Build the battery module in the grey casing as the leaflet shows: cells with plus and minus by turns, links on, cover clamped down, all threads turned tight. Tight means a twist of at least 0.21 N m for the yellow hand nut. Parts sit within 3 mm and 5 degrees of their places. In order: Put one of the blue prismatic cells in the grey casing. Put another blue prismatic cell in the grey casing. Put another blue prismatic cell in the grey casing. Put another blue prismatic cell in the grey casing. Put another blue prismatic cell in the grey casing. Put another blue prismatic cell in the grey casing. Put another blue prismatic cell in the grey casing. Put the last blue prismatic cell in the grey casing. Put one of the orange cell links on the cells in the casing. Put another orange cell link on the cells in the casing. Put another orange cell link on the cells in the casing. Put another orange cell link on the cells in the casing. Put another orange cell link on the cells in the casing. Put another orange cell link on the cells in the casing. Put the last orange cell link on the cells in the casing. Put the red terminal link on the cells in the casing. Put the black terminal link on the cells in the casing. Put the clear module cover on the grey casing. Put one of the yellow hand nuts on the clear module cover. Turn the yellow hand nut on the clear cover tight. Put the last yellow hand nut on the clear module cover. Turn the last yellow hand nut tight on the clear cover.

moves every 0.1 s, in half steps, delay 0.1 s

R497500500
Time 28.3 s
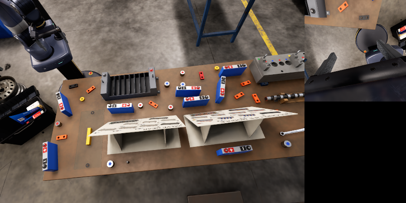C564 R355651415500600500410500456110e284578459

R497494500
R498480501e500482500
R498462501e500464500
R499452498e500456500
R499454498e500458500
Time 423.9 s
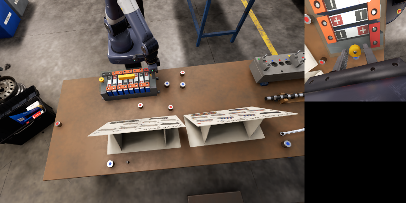C564 R487696392500600500482500598042e454570433

hold
hold
R498498501500498500460
R498498501500498500460
R497498500500500500460
hold
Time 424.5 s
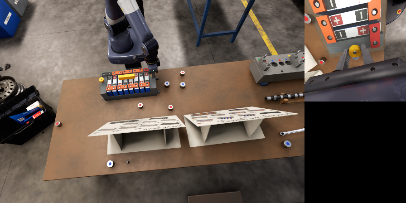C564 R487696391500600500481500598029e454570433

hold
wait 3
R498500501500508500500
R498500501500516500500
hold
hold
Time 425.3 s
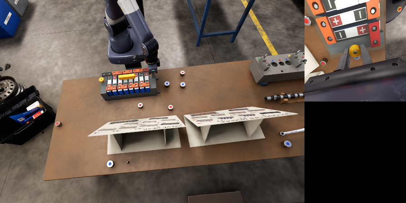C564 R487696391500600500485500599028e454571433

R498500501500504500514
hold
hold
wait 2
R497498500
hold
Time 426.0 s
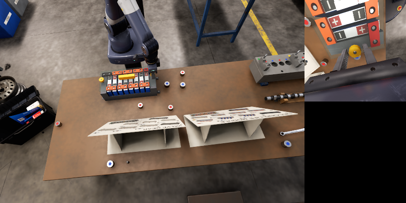C564 R487696392500600500487500599042e455571433

hold
hold
R498482501
R491462502500502500500
R469444499500510500500
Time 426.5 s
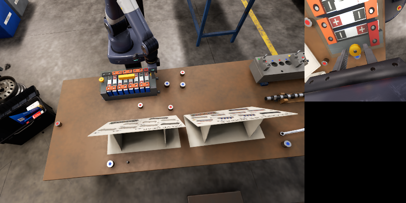C564 R487693391500600500488500599042e454570434

R445436497502518499500
R419450497502526499500
R401470493500532500500
R395488492498534501500
R393496492498536501500
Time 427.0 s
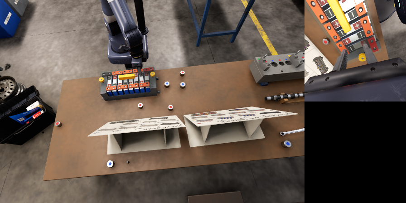C564 R468681390501600500511500599042e441565445

R393500492501534502500
R390502494501536502500
R391502493500536503500
R393500492500534503500
R390502491501534502500
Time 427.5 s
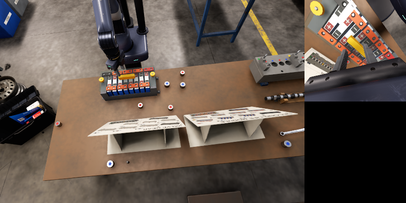C564 R438681388501600500543499590042e434564450

R393504492500534500500
R398510492498534501500
R404514493500532503500
R432522494500522503500
R462526496500512503500
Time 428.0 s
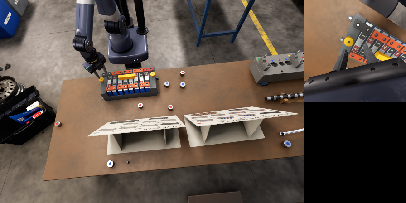C564 R413683386502600500567499574042e428565445

R483518498
hold
R498500501500500500500
hold
hold
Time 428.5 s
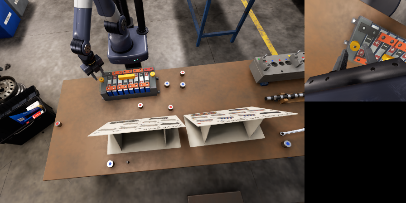C564 R408686386501600500571500570042e426566441

R500510497
R500522497501500502500
R502532499
R502538499
R500532500
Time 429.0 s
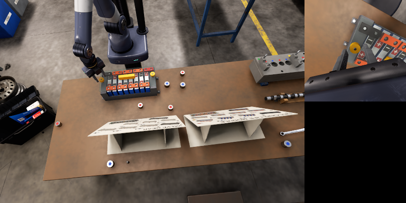C564 R408692385500600501571500570042e425567437

R500520500
R500510500
R500502500498500501500
hold
hold
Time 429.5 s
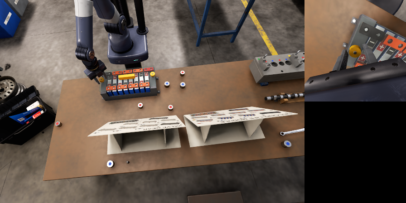C564 R408696385500600500571500570042e424568432

R498500501500500500460
R498500501500500500460
R498500501500500500460
hold
hold
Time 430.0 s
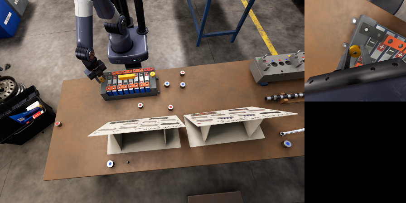C564 R408696385500600500571500570028e424568433

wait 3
R500500500500508500500
R500500500500514500500
R500500500500510500500
hold
hold
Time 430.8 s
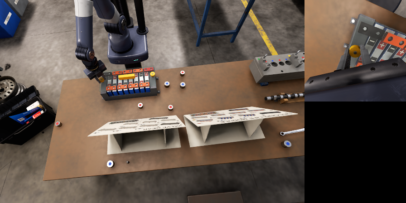C564 R408696385500600500576500565027e424568432

R500500500500508500500
R500500500500514500500
R498500501500510500500
hold
hold
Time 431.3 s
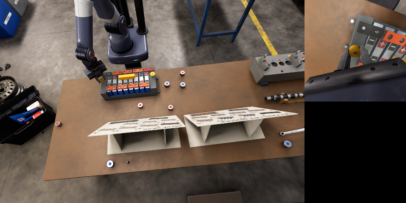C564 R408696385500600500579500561027e424568432

R498500501500504500515
hold
hold
hold
hold
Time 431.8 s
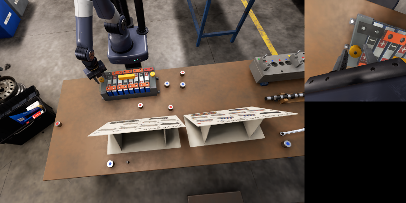C564 R408696385500600501580500560042e424568432

hold
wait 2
R501480502
R501456504
R499430511
R497412520
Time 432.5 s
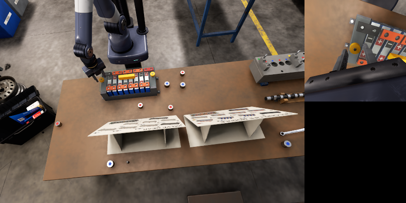C564 R408691385500600500580500560042e425567437

R497408532
R496414541
R498434537
R498456527
R498478514
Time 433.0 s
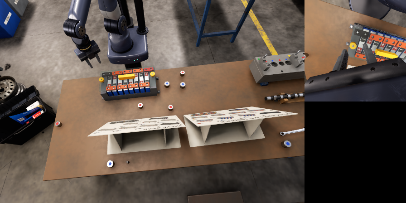C564 R408667394500600500580500560042e432563460

hold
hold
hold
hold
hold
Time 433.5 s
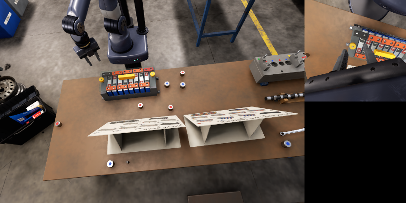C564 R408666395500600500580500560042e434563463

hold
hold
hold
hold
hold
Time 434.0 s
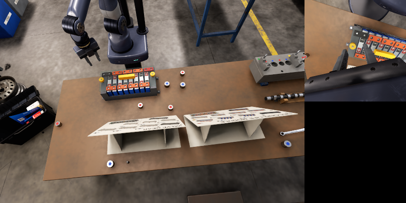C564 R408666395500600500580500560042e434563463

done
